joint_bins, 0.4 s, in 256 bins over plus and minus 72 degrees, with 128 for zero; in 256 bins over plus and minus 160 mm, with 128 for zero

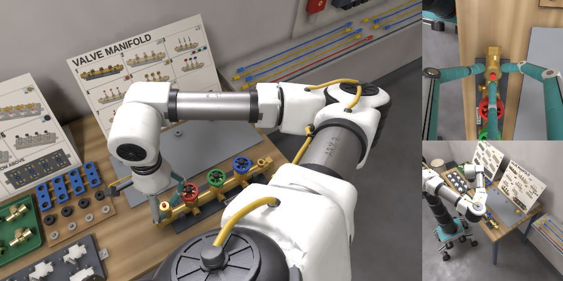R joints 55 58 -72 127 -112 91 -94, 329 -177 100, 0 0 -100, 94 -35 0, 30, tips 0 -21 199, 19 12 199, -18 10 200. Torso joints 511. Base. Camera 10 -193 769, 55 -20 -81, -38 -92 -3

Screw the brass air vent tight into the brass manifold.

130 128 125 128 128 127 123 20 128 130 128 125 126 128 130 127 127 128 128 128 128
